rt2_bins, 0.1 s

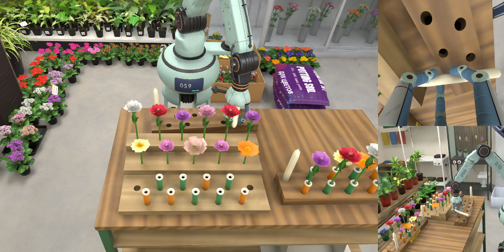R 430 166 80, 1 0 -100, -63 78 -1, 27, tips 0 -15 146, 23 14 145, -20 10 147. Base. Camera 1262 -60 820, -73 4 -69, 3 100 3

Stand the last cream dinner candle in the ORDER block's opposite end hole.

0 127 128 130 127 126 128 233 128 128 128 128 128 128 128 128 128 128 128 128
